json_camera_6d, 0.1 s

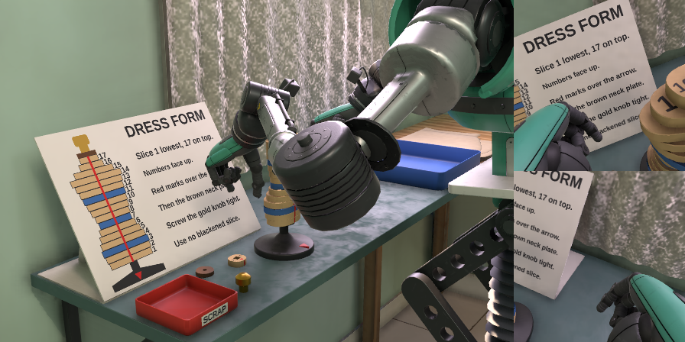R 137 -23 1380, -22 97 -5, -79 -14 59, 30, tips 15 16 124, 15 78 126, 6 43 74, -10 40 66, -21 39 60. L -25 31 1179, 20 84 51, 82 14 -56, 28, tips 15 -17 125, 15 -77 126, 6 -43 74, -10 -41 65, -22 -40 59. Camera 496, -2 -96 -27
{"right": {"position": [0.137, -0.023, 1.380], "rotation": [-0.568, -0.170, -0.805, -0.794, -0.144, 0.591], "gripper": 0.030, "thumb": [0.015, 0.016, 0.124], "index": [0.015, 0.078, 0.126], "middle": [0.006, 0.043, 0.074], "ring": [-0.010, 0.040, 0.066], "little": [-0.021, 0.039, 0.060]}, "left": {"position": [-0.025, 0.031, 1.179], "rotation": [0.536, -0.527, 0.659, 0.820, 0.138, -0.556], "gripper": 0.028, "thumb": [0.015, -0.017, 0.125], "index": [0.015, -0.077, 0.126], "middle": [0.006, -0.043, 0.074], "ring": [-0.010, -0.041, 0.065], "little": [-0.022, -0.040, 0.059]}}

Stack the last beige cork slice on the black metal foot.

{"right": {"position": [0.136, -0.023, 1.380], "rotation": [-0.568, -0.170, -0.805, -0.794, -0.145, 0.591], "gripper": 0.029, "thumb": [0.015, 0.017, 0.124], "index": [0.015, 0.078, 0.126], "middle": [0.006, 0.044, 0.074], "ring": [-0.010, 0.040, 0.066], "little": [-0.021, 0.039, 0.060]}, "left": {"position": [-0.035, 0.089, 1.190], "rotation": [0.512, -0.572, 0.641, 0.830, 0.137, -0.541], "gripper": 0.028, "thumb": [0.015, -0.017, 0.125], "index": [0.015, -0.077, 0.126], "middle": [0.006, -0.043, 0.074], "ring": [-0.010, -0.041, 0.065], "little": [-0.021, -0.039, 0.059]}}
